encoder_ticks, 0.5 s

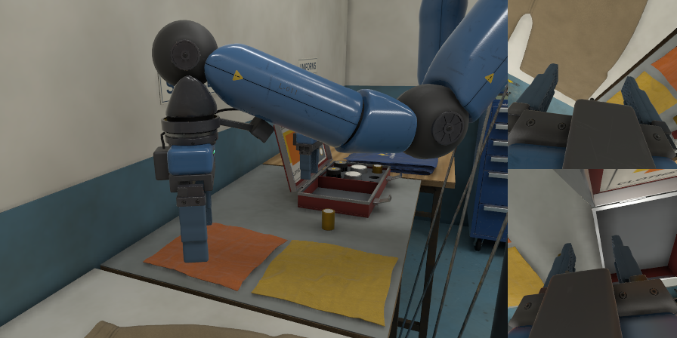R joints 28 -11 116 0 -105 2, 334 -350 121, 0 -1 -100, -50 -87 1, 55. L joints 5 30 83 0 -114 -5, 600 260 233, 0 0 -100, 0 -100 0, 94. Torso joints 793. Base. Camera 550 738 457, -5 -96 -28, -100 6 -3
2362,1928,3372,2043,849,2073,55,2104,2395,2994,2048,755,1992,94,793,0,0,2048

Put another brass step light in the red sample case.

2199,2019,3274,2031,917,2234,55,2104,2395,2995,2048,754,1992,94,793,0,0,2048
